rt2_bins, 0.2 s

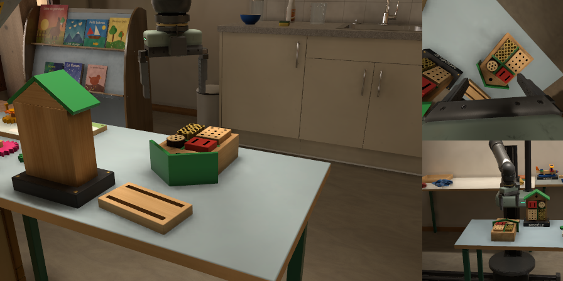R 638 68 182, 0 0 -100, 71 -70 0, 110. Camera -61 -354 376, 84 41 -36, 43 -90 0

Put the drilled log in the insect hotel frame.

1 128 128 128 128 128 128 0
